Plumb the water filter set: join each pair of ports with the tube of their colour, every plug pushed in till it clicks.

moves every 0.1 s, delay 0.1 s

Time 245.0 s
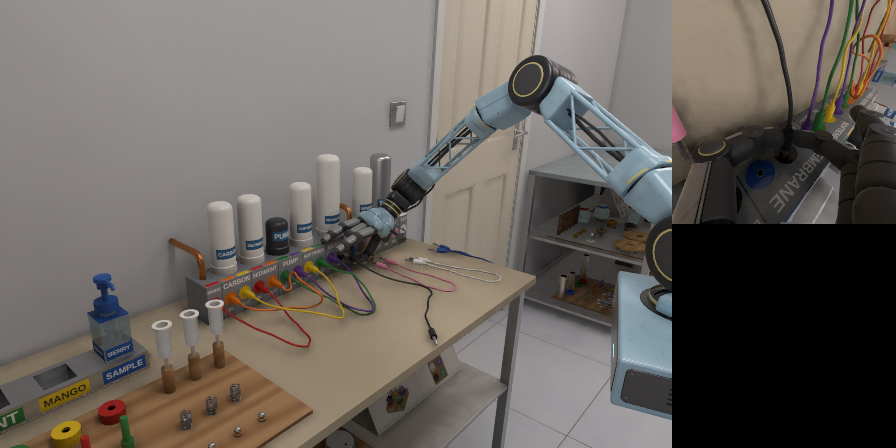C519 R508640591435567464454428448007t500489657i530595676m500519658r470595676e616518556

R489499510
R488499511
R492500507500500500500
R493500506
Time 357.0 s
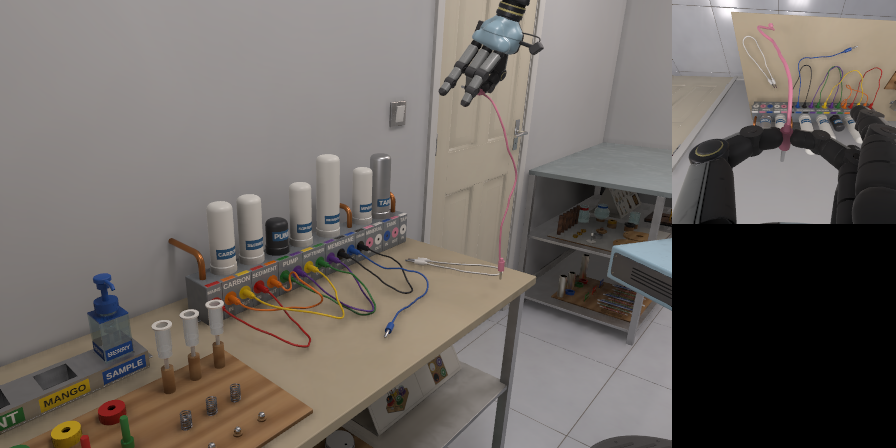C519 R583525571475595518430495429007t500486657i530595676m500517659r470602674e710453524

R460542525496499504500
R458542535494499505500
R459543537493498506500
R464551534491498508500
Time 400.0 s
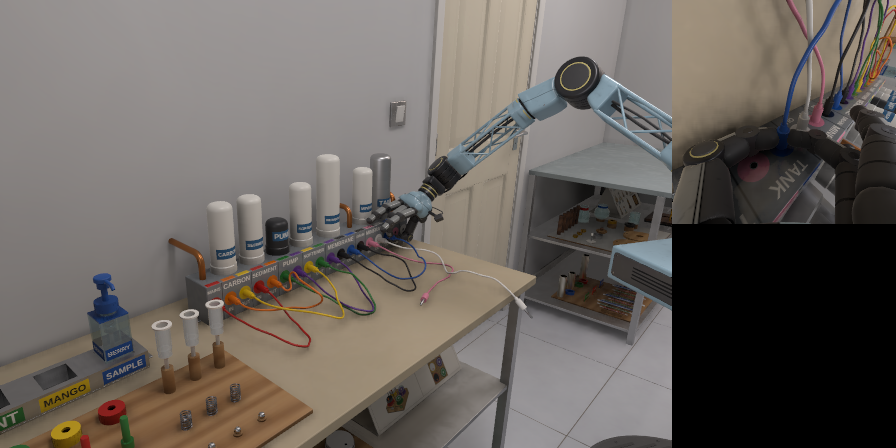C519 R541639631436567463455428447007t500482656i530595676m500513659r470595676e666520614

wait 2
R499500500
R501500499t500516490m500473482
Rt500506497m500489495
R500500500t500499500m500499500
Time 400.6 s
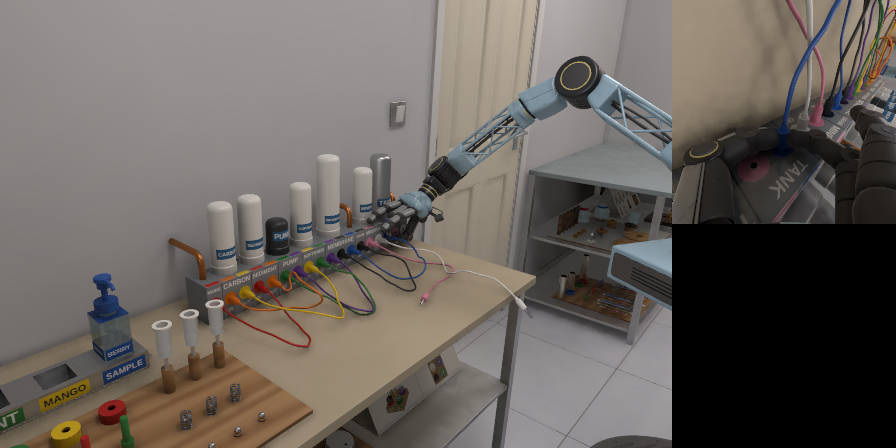C519 R541638631436567463455428447007t500482657i530595676m500513659r470595676e666520614

Rm500499500
Rt500499499m500500499
hold
R500499499t500498499m500502499
R503488499t500494500i500510495m500508500r500510495
R507474498501500499500t500491501i500517491m500510500r500516491
R515461495504500496500t500492502i500517490m500507501r500517490
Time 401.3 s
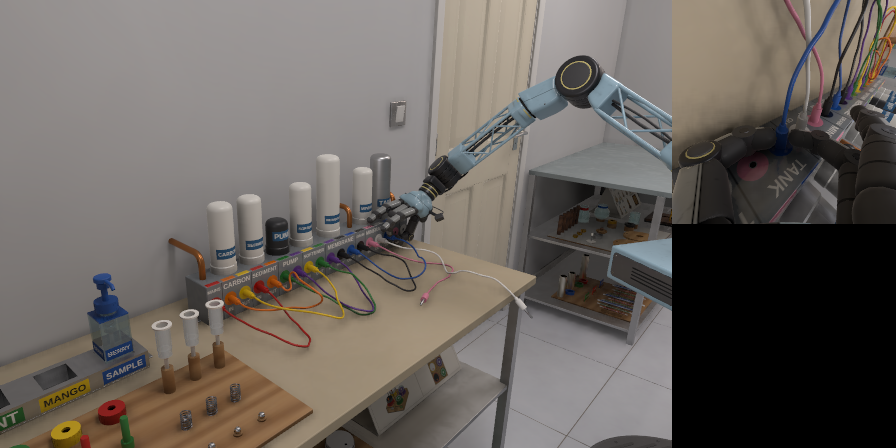C519 R542637631436567463455428447016t500477656i530597675m500517659r470597675e667519614

R522456492507500494500t500496501i500516489m500502501r500515491
R523467488510499489500t500501501i500513490r500511492e503452461
R520487483513498482500t500503500i500510493r500510492e489462456
R516502479516498478500i500506495e477470452
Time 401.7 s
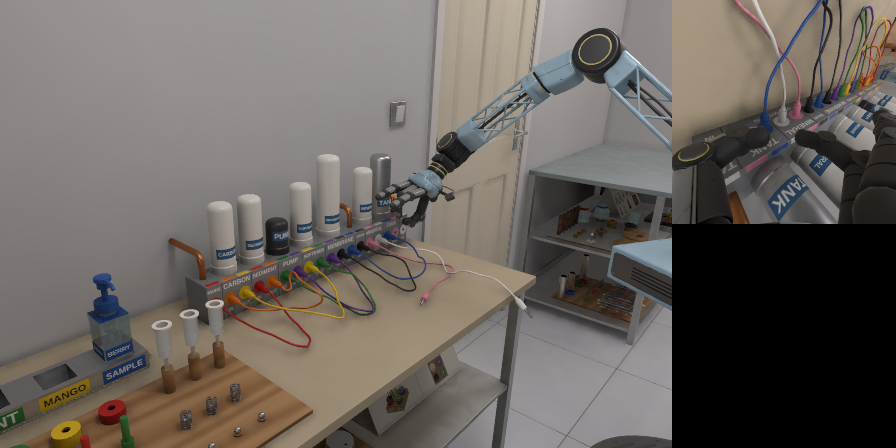C519 R550621628442575470450437440029t500471658i530618662m500523660r470617663e671500602

R514504475514499476500t500502500r500505496e471477452
R511498473509500474500e467487457
R508497471506501472500i500501499e466498466
R506495471504505472500e466505471
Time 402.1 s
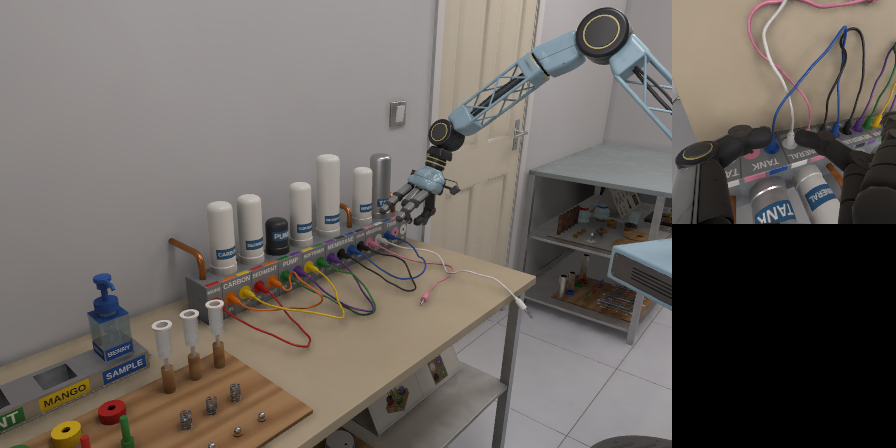C519 R557622618470594484436467431026t500474658i530624657m500523660r470625657e661491584

R505494470502515474500e466506469
R504493469501523477500
R502495470502531482500
R501498474503538489500
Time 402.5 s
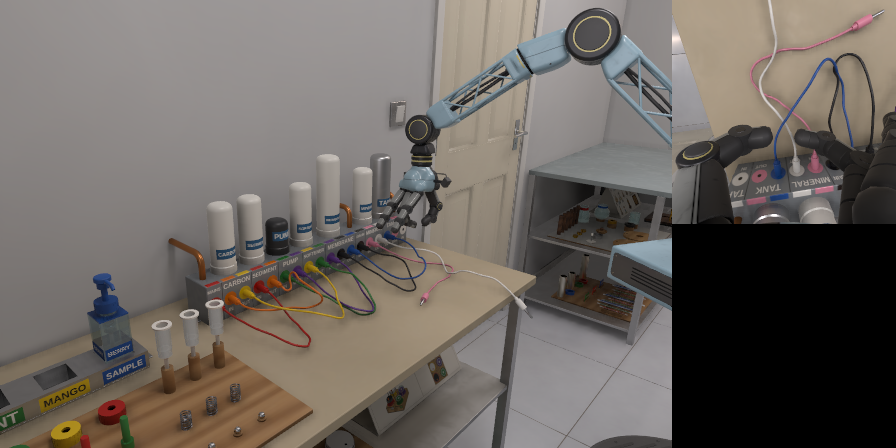C519 R560620605503599488417496445026t500474658i530624657m500523660r470625657e648492572

R500500477504542493500
R501501480504543494500
R500501480504543495500
R501501480503544494500
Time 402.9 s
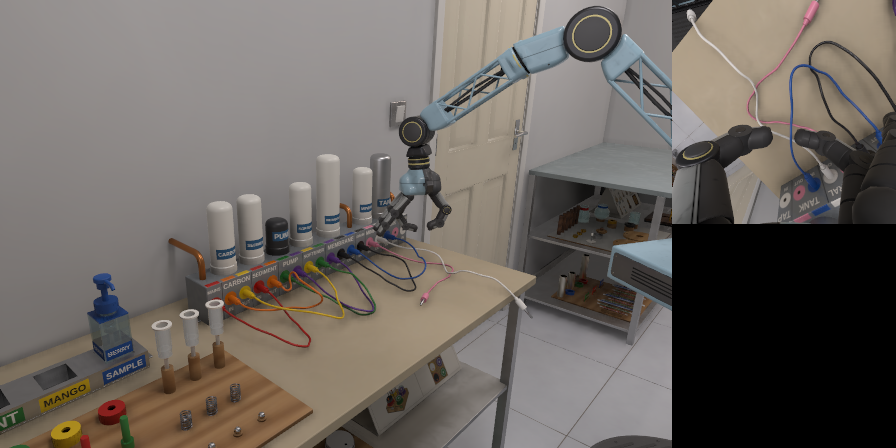C519 R560619595509599489400509501026t500474658i530624657m500523660r470625657e643490560

R501501479502544494500
R500502479502544494500
R501502479501545494500e492499477
R501502479501546494500
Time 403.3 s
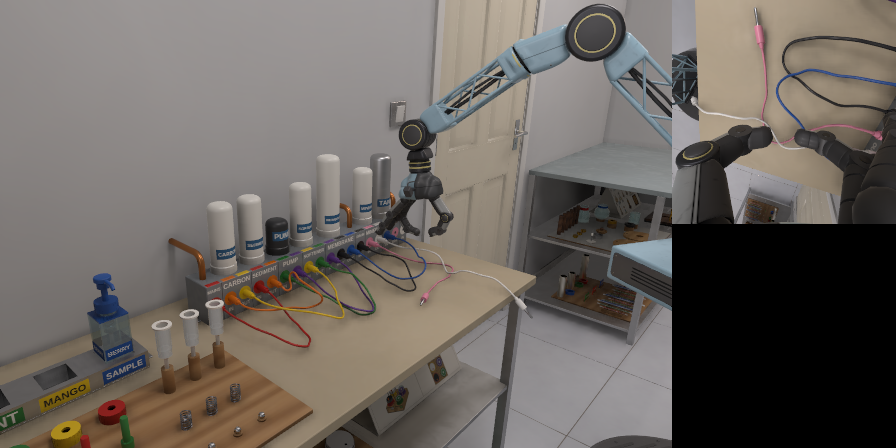C519 R560620587510599487423516561026t500474658i530624657m500523660r470625657e640489551

R500503480502546496500
R500504480504545497500
R501505480505544497500
R500506481505544496500
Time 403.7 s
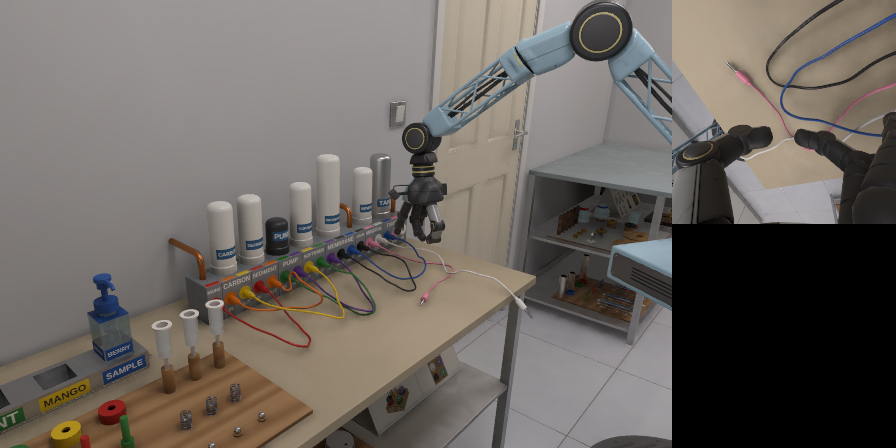C519 R560621578506599484480517596026t500474658i530624657m500523660r470625657e638488541

R500506482504543495500
R500506482503543494500
R500506482503543494500e491505470
R500507481502544493500
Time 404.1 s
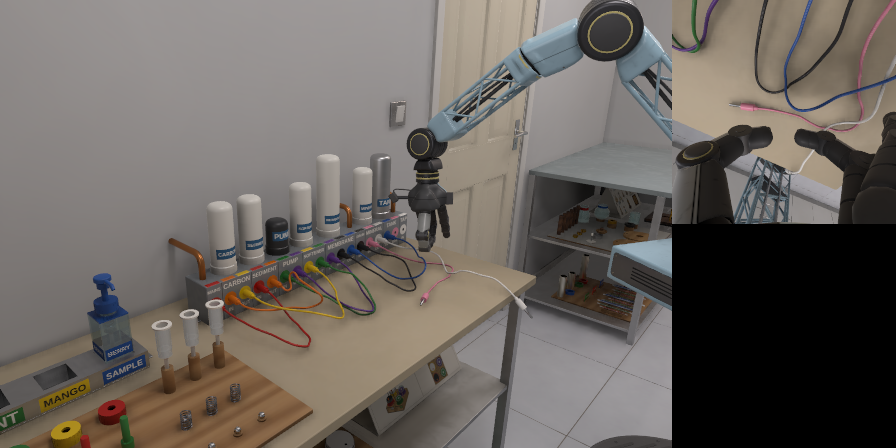C519 R560624570504599487543510590026t500474658i530624657m500523660r470625657e636487530

R500506481501544493500
R500507482500545493500
R499509480499547493500
R499512478497548493500
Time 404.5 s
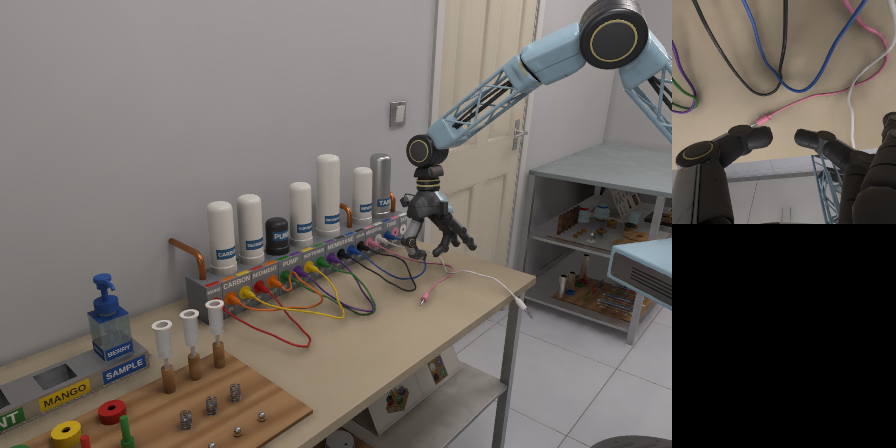C519 R560627563505599485590502544026t500474658i530624657m500523660r470625657e632490519

R498519477497544495500
R497526478498538497500e491512482
R496526481499529499500e492511485
R497521486499519500500e494509490
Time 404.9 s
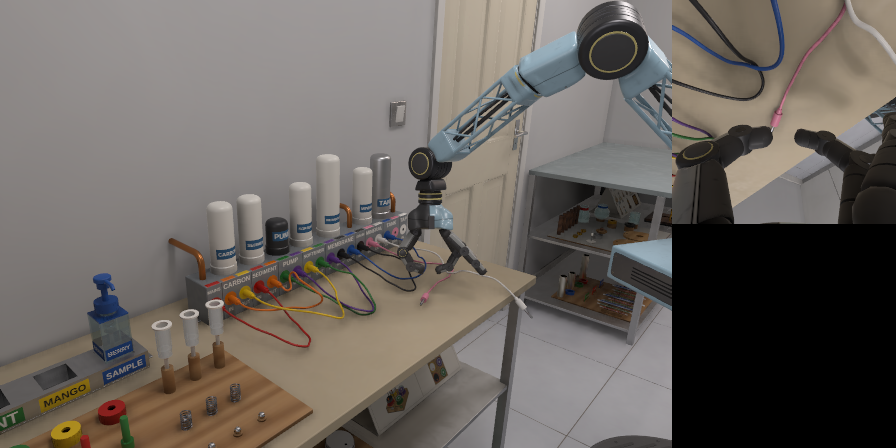C519 R559634553501598479598495481026t500474658i530624657m500523660r470625657e629495511

R498511493499509501500
hold
R500500500500500500500
hold
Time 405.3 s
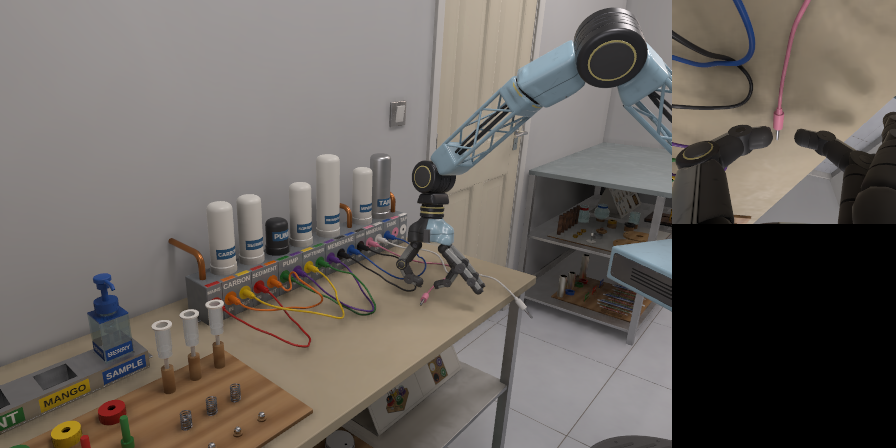C519 R558640549497598478593495464026t500474658i530624657m500523660r470625657e627497508

hold
R498508502
R496516504500499500500
R496521503
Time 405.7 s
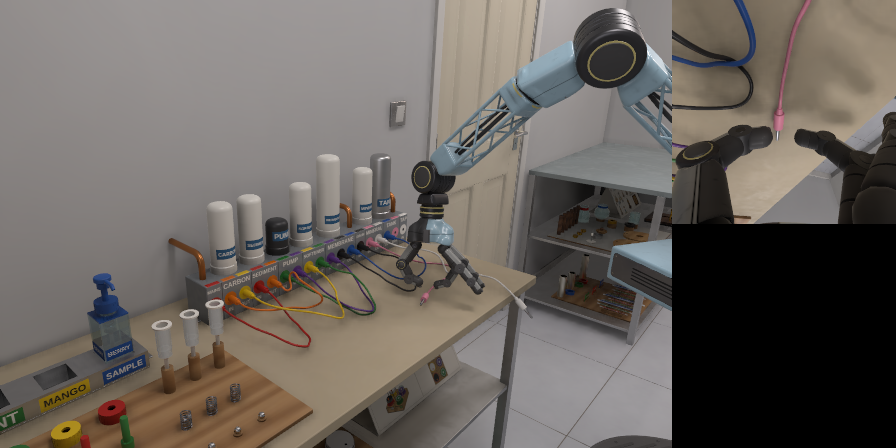C519 R558641549497598479593495464026t500474658i530624657m500523660r470625657e626498509

R498518501500499501500t500502500m500498500
R500513500t500505500m500495500
R501508500m500495500
R500504500t500504500m500495500
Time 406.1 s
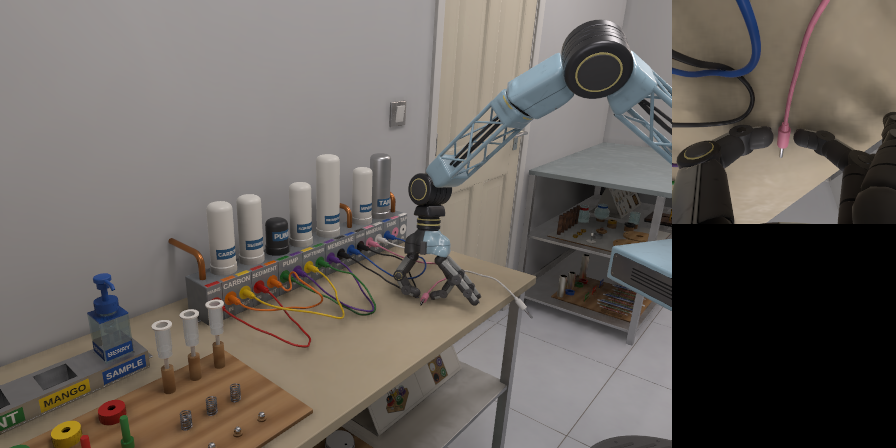C519 R556649550497598478594495465022t500476658i530624657m500521660r470625657e622502511

R501503500m500495500
Rt500502501m500495500
Rt500502501m500495500
Rt500502499i500499501m500494497r500499501
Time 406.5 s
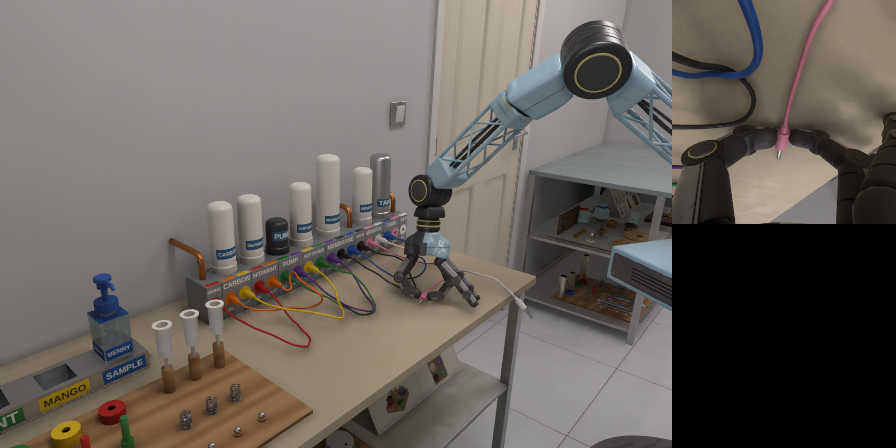C519 R556649550497598479594496465013t500479657i530624657m500515660r470625657e622502511

R501503500500500499500t500511494i500496504m500481488r500494505
Rt500519488i500493506m500470477r500493506
Rt500521488i500492506m500468475r500492506
Rt500522487i500492506m500467475r500492506
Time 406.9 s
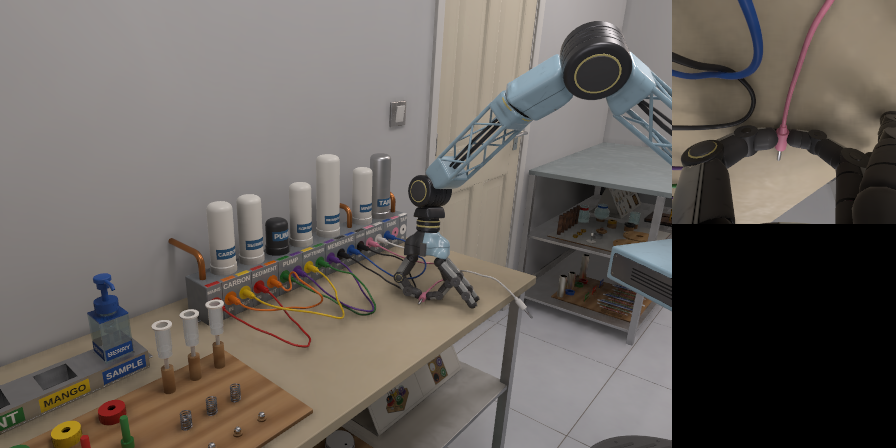C519 R556650550497598479594495465008t500481656i530621660m500512658r470620661e622503510

R501502499i500492506m500467476r500492506
Ri500492506r500492505
Rr500492505
R501499500i500492506r500492505
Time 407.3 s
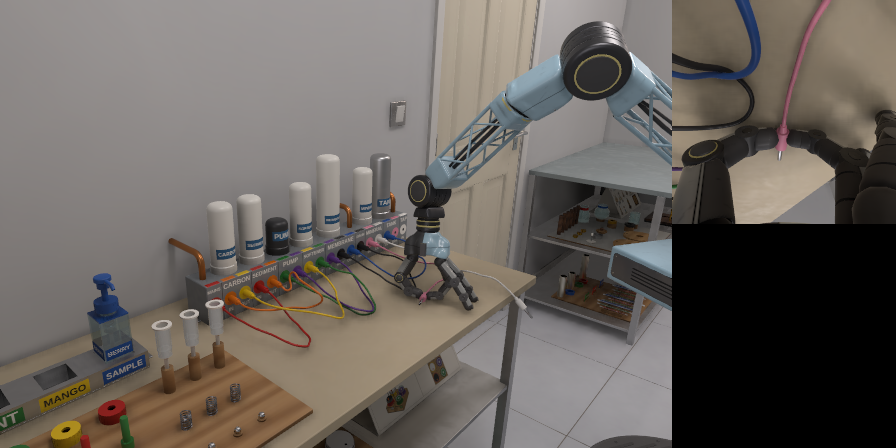C519 R556649550498598479594494465007t500482656i530618662m500512659r470610668e622503510

R502485499500498501500r500492505
R504469497500494501500t500522486i500492506r500492505
R512463492501482502500i500492505r500494503
R521467487502469502500t500519488i500492505m500470479r500495502
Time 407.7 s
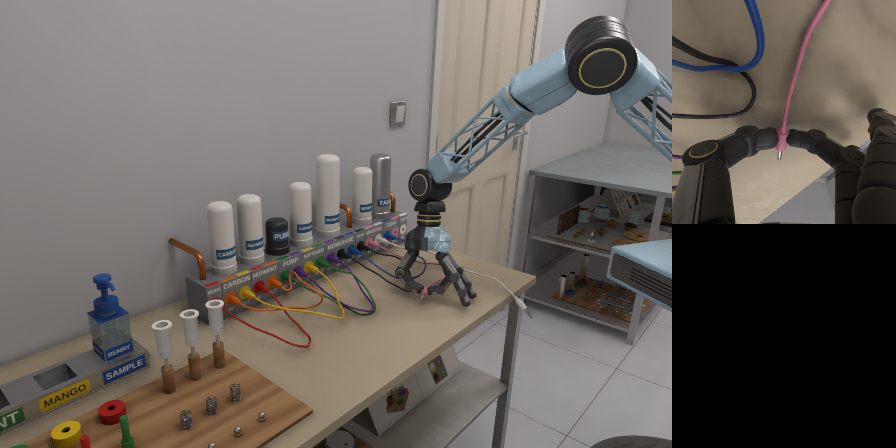C519 R557643550498598479595495469007t500482656i530611668m500512659r470601674e625499510

R525473484502460501500t500517489i500492505m500472481e524474493
R527475482502457501500t500520488i500492505m500469478r500497501e525475493
R527476482501457501500t500522486i500494503m500467475e528475495
R528474484501457502500e530474498
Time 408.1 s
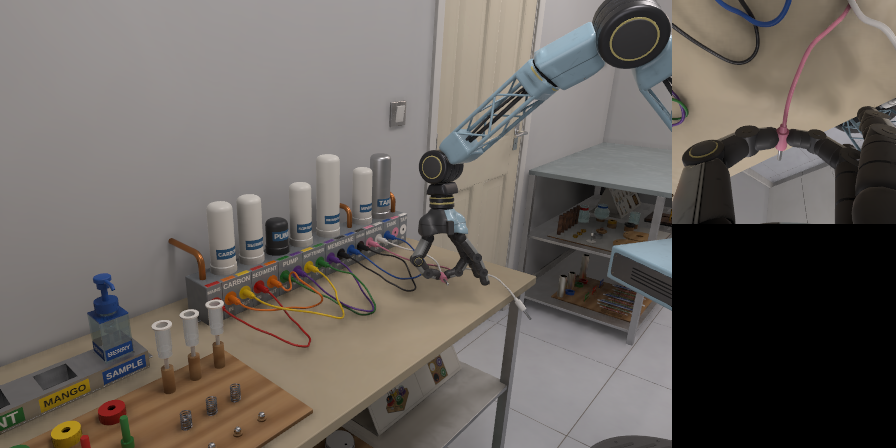C519 R567631543505598483598498521007t500482656i530602674m500512659r470595676e636487508

R527475491501456502500
R525478500501454502500i500498501
R522483513501454501500
R520486523501454501500
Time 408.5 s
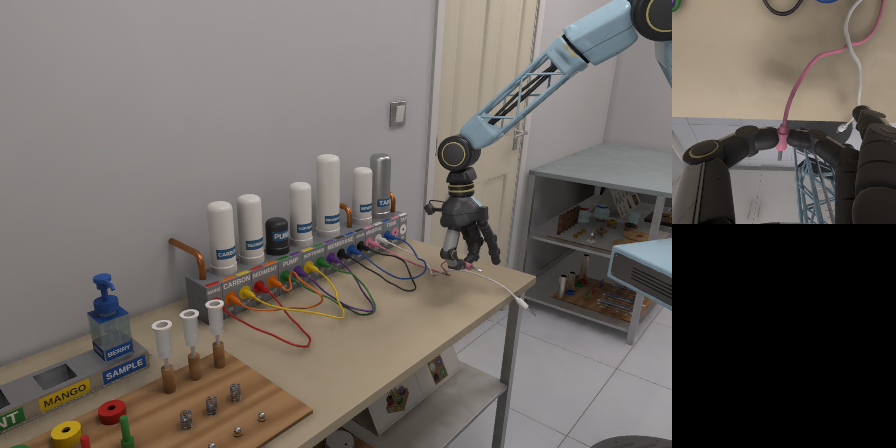C519 R579621540510599490565501576007t500482656i530598675m500512659r470594676e649476509

R519488527501455502500
R519488528501455502500
R518488528500456502500
R517489529500457502500e522488516
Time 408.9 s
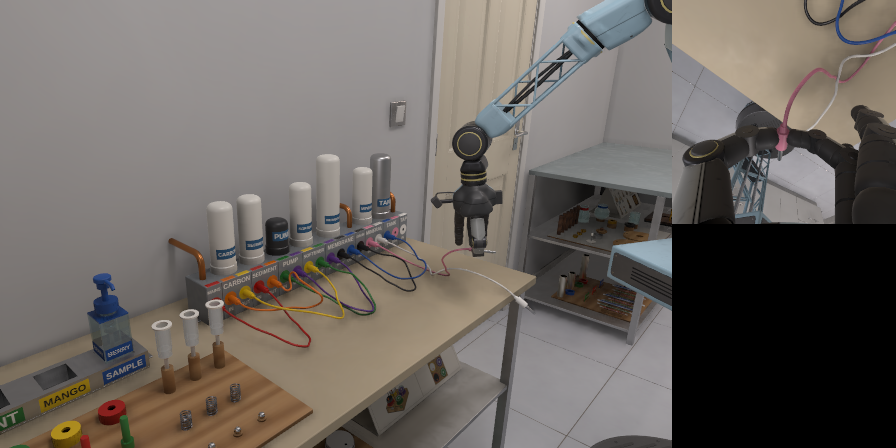C519 R587616550511599500503500600007t500482656i530596676m500512659r470594676e658470516

R514491529500458502500e520490515
R511493529500458502500e517492517
R505496532501459502500e511495518
R500499534502460502500
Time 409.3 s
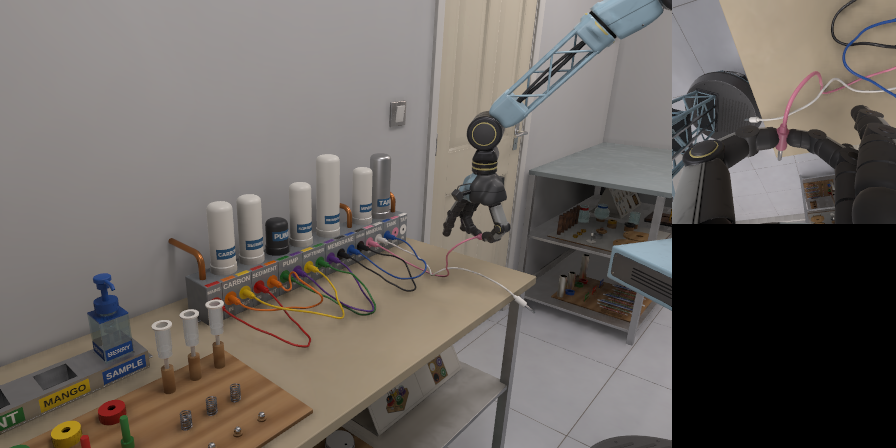C519 R593612563505600505443499582007t500482656i530596676m500512659r470594676e667466524

R496501533502461502500
R495502533501463502500
R496503532501464503500
R495503531501465504500
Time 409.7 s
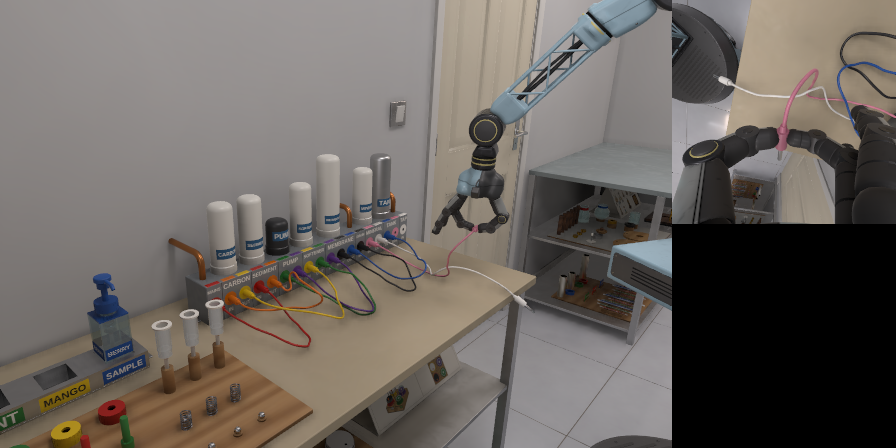C519 R591612577499600508408496538007t500482656i530596676m500512659r470594676e668465533

R495502530501467504500
R493504530501469504500
R491507528501472506500
R490510527501475507500
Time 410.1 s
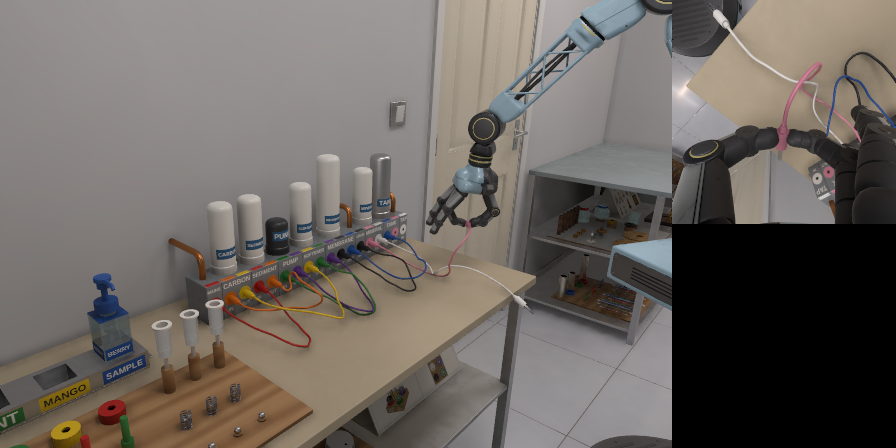C519 R589614590490599507401490490007t500482656i530596676m500512659r470594676e670467544

R488512526501477508500e501509530
R485514525500480510500e499511530
R483516524500482511500e499513534
R484514525500483512500e502515539
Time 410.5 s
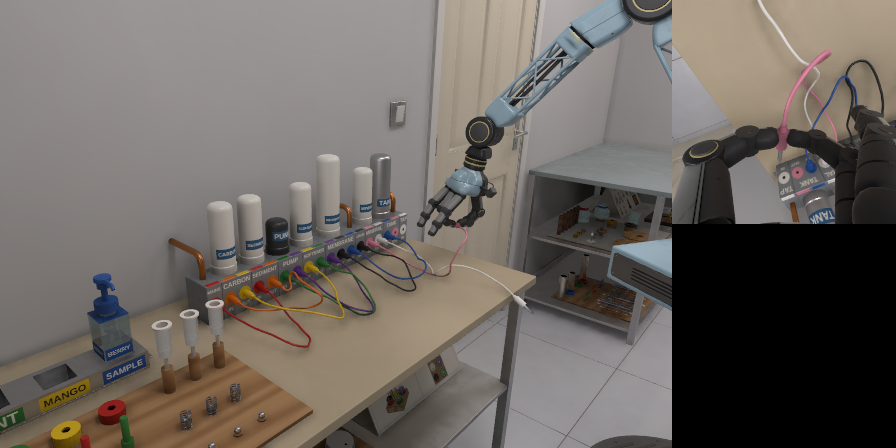C519 R583619601477597502412480457007t500482656i530596676m500512659r470594676e670471557

R483511525498484512500e506517543
R482508525496484513500e508520547
R481507527494486514500e509524551
R478508529490489516500e510532557
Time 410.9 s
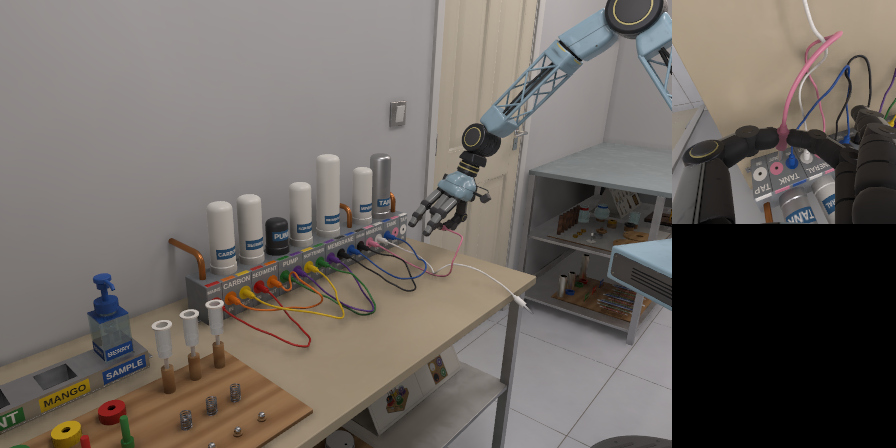C519 R575623611462592492429466438007t500482656i530596676m500512659r470594676e671478574

R474509531486492517500e507541560
R473516531484496517500e498548555
R474526528485498515500e486552546
R477530523488500512500e486550539
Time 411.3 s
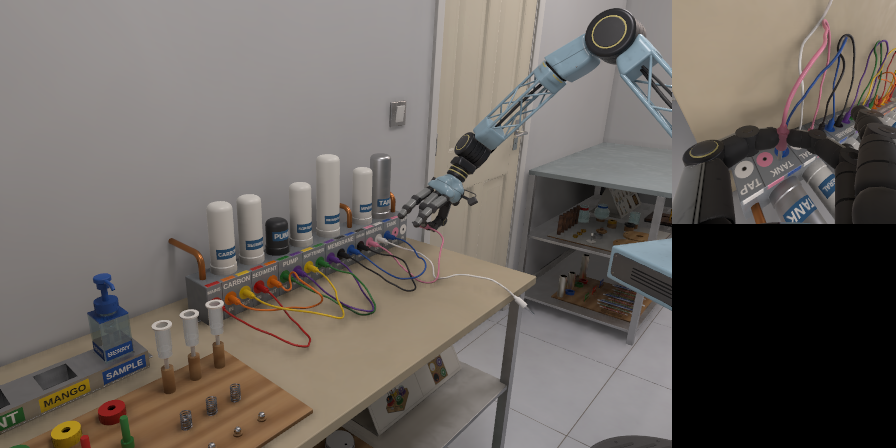C519 R565627623445579472447442439007t500482656i530596676m500512659r470594676e672493596

R482526518492500508500e493541532
R490516510496501504500
R496507503
Rt500519487i500498501m500471480r500498501
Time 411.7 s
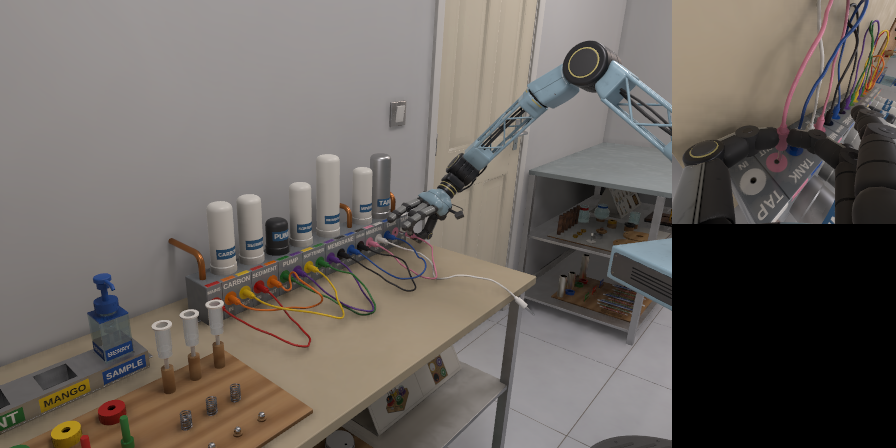C519 R557638631437568463455429446007t500482656i530596676m500512659r470594676e668510609

R500499499500500501500t500516490i500495502m500475485r500493503
Rt500513492i500494502m500480489r500492503
Rt500510494i500496501m500484492r500496501
R499500501499500499500r500502499
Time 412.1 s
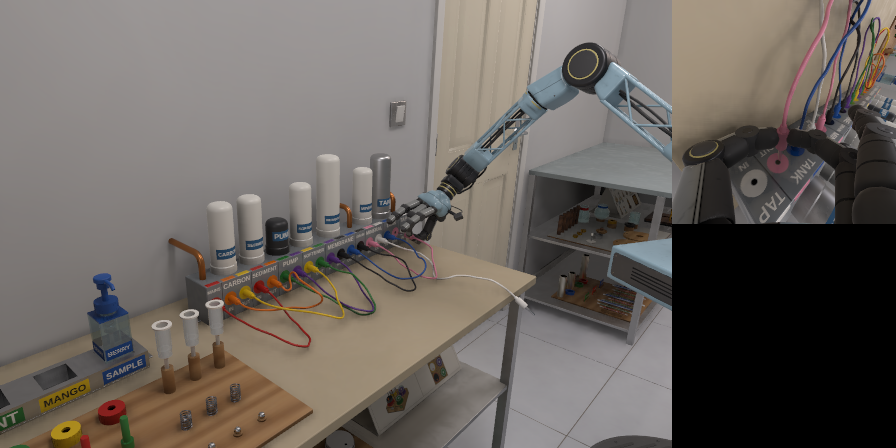C519 R556638631436567463455428447007t500482657i530592678m500513660r470589679e668510609

R498500504498499498500i500502499r500505498
R497500505
R496500504i500503499r500504499
R496501502
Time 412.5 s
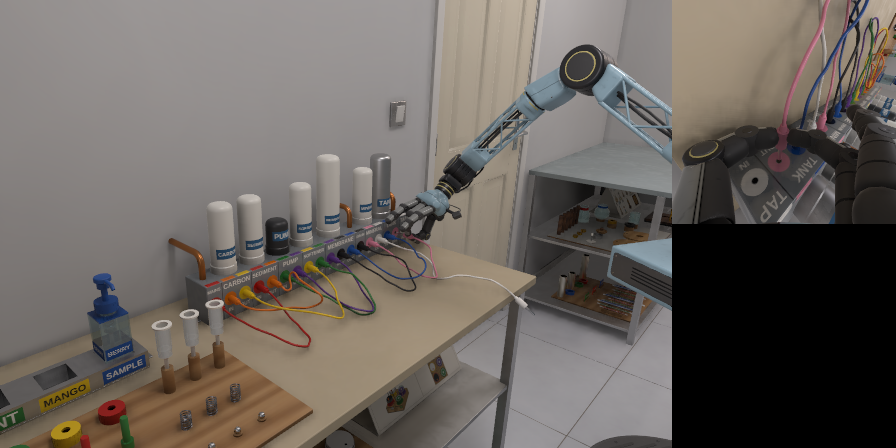C519 R556638632438568461455428447008t500482657i530591678m500513660r470591678e667512609

R495501503
R495500504
R495499506
R494500506
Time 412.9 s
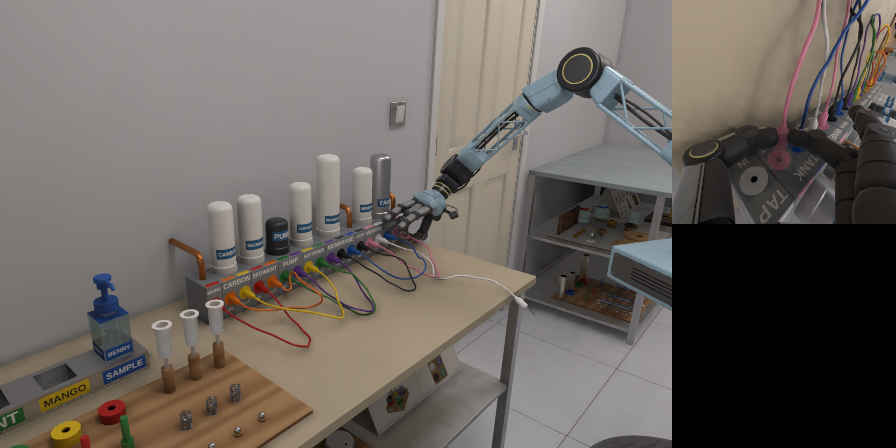C519 R554638634438568461455428447008t500482657i530593677m500513660r470594677e665513610

R494500506
R495500505t500512493i500501499m500482489r500501499
R496500504t500514492m500478486
R497500503t500516490m500475483
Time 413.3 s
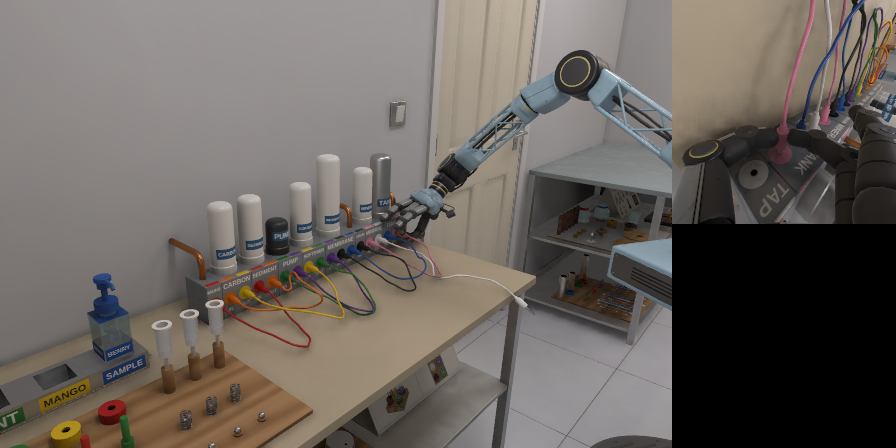C519 R552638636438568461455428447008t500482657i530593677m500513660r470594677e664515610

R497499503t500518488m500472480
R496499503t500520486m500469477
R496500504t500522485m500466474
R495499505
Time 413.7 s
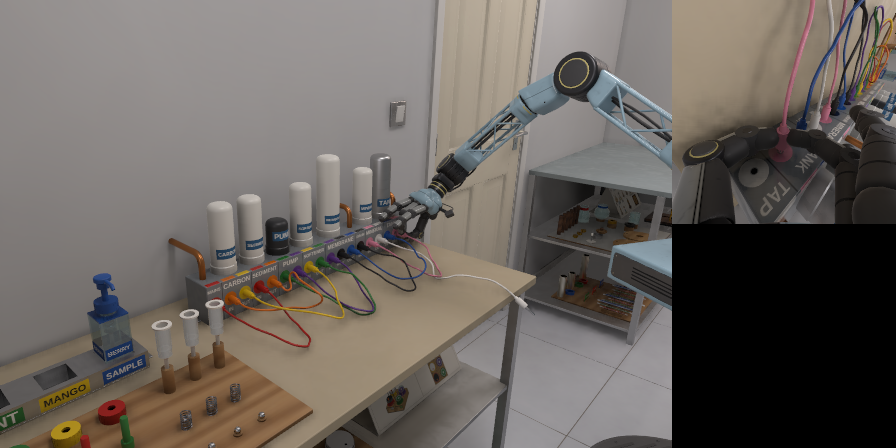C519 R551638636438568461455428447007t500482656i530594676m500512660r470595676e664516610

R493499507
R492499508t500521486m500466473
R492499508
R493499506
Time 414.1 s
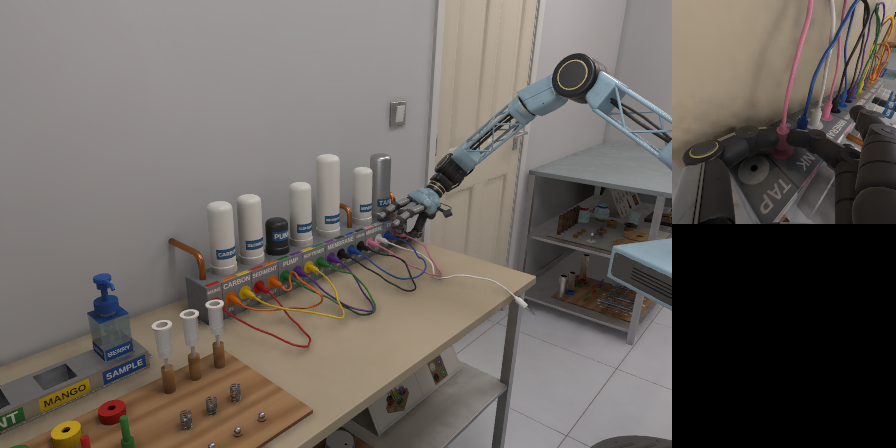C519 R550638638438568461454428448007t500482657i530594676m500512659r470595676e663517611

R495500505
hold
R498499503
R498499502
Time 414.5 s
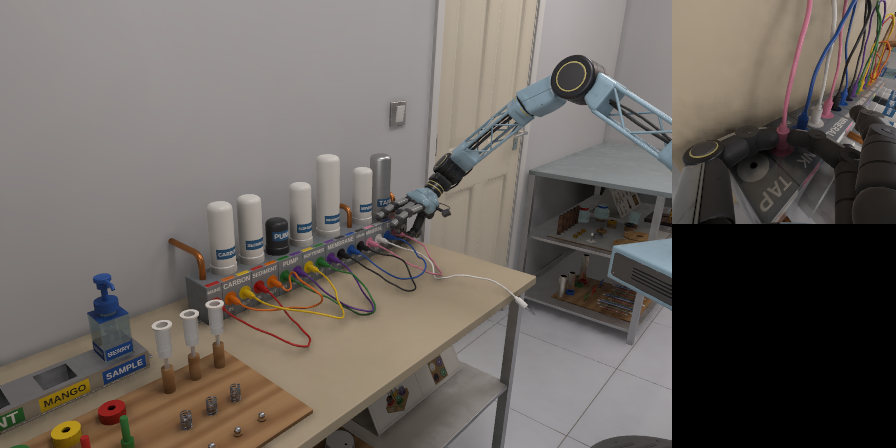C519 R549638638438568461454428448007t500482656i530594676m500512659r470595676e662518611

hold
hold
R500499501
R501499499t500517490m500473481
Rt500506497m500489495
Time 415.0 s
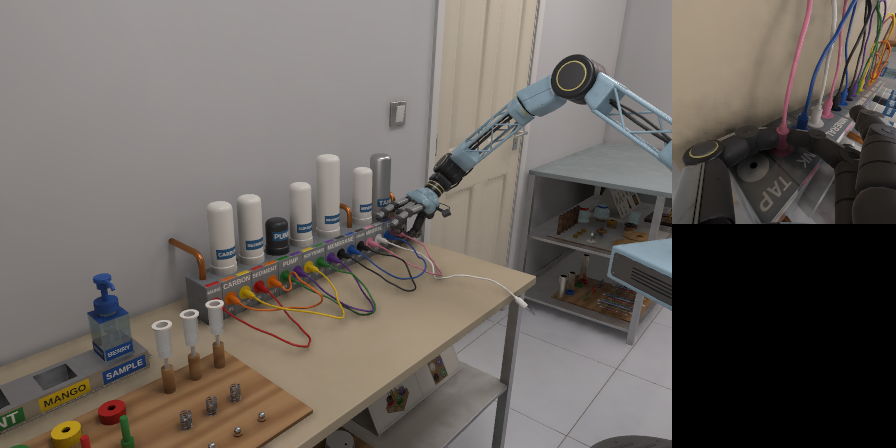C519 R549638638438568461454428448007t500482657i530594676m500512659r470595676e663518611

R500500500t500499500m500499500
R500500500m500500499
Rt500500499m500500499
Rt500499499m500500499
R501498500t500497500i500502499m500502500r500502499
R503487499t500493500i500511494m500508500r500511494
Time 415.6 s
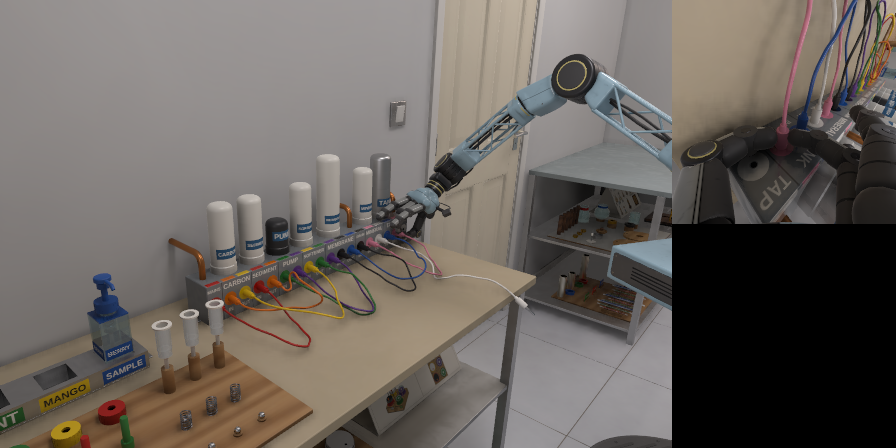C519 R549638638438568461455428447011t500480657i530594676m500514660r470595676e663517611

R508473498501500499500t500492501i500517491m500510500r500517491
R518458494505500495500t500495501i500522487m500507500r500517490e520461483
R526454490509500490500i500517489m500503500r500515490e528451477
R528470482514500484500t500501500i500512491r500513490e516452466
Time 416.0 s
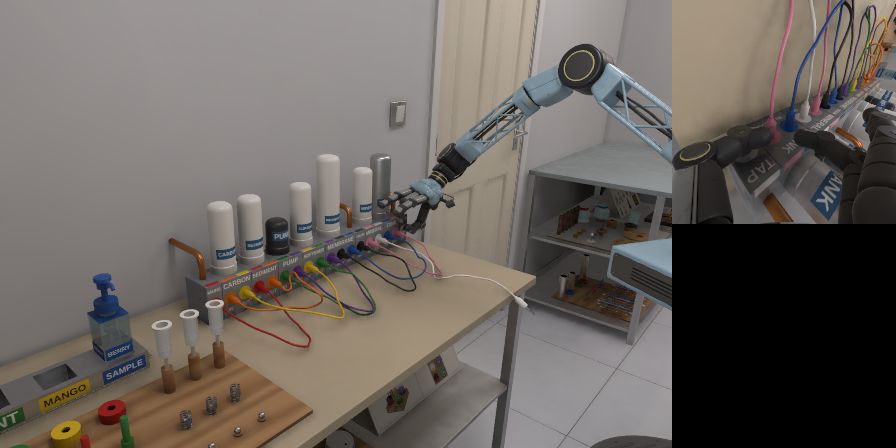C519 R553628637440571463453431445027t500472657i530611667m500523660r470610668e667508607

R525493474517499478500t500502500i500507494e494459455
R519503467516500474500r500505495e479468450
R517497465511502474500r500503498e476476454
R516492463506504474500i500501499e478484461
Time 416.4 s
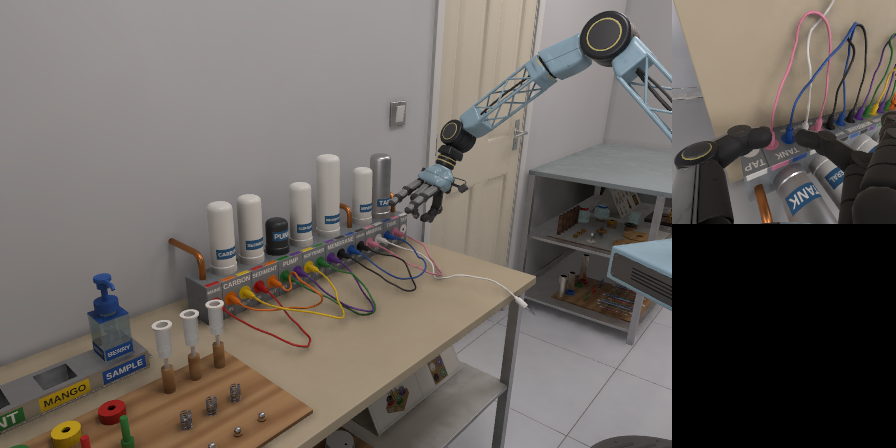C519 R564622627462590480437459434027t500473657i530623658m500524660r470623658e668491591

R517492460503513475500e480487462
R519493458501524478500
R521495459500534485500
R520499466500541493500
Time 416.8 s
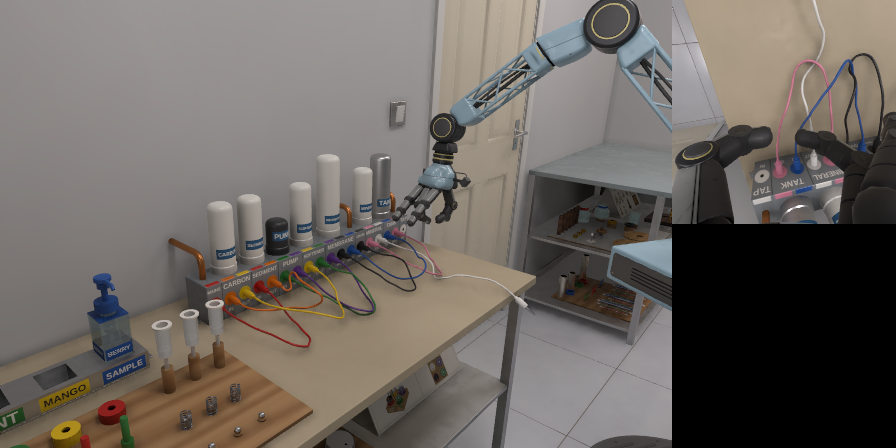C519 R572619611491599489417486447026t500474658i530624657m500524660r470625657e661484574

R519504472501543498500
R518504475502542499500
R517504475503541499500
R516504477503539500500
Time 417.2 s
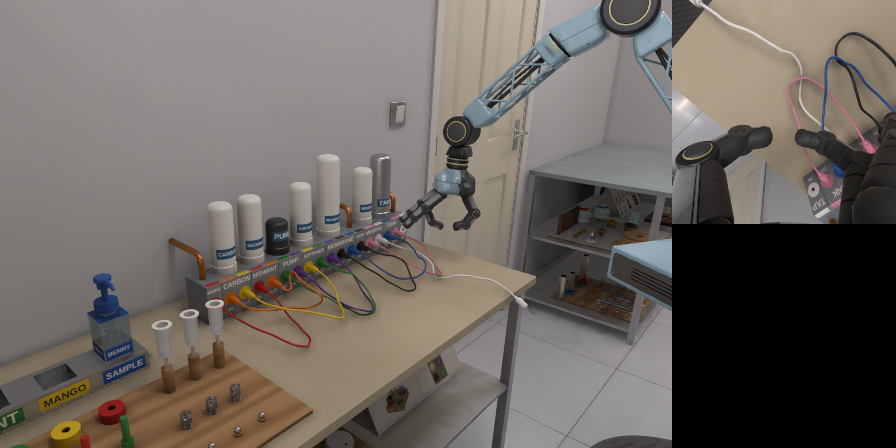C519 R580620599492600495400492504026t500474658i530624657m500524660r470625657e662476559

R516504478503538499500
R516504479503537499500
R515504478503537498500e494495462
R515504478502537498500e492497463
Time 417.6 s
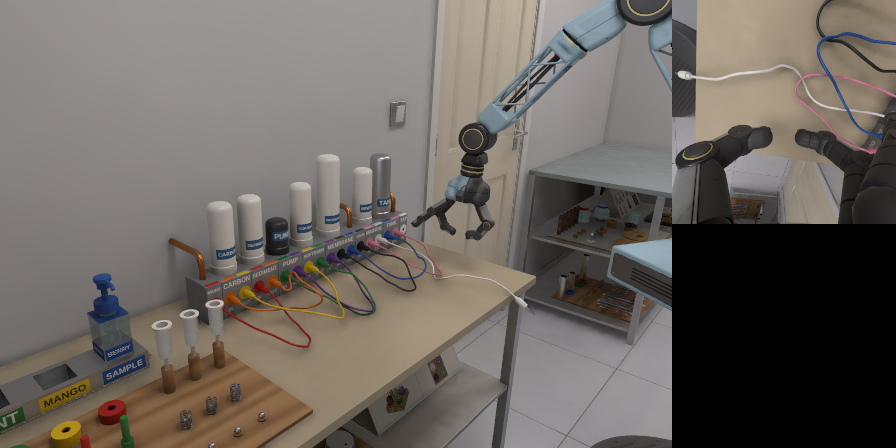C519 R587622589492600504419491557026t500474658i530624657m500524660r470625657e662471544

R515505478502537497500
R515505478502537497500
R516504478502538497500
R516505478502539497500
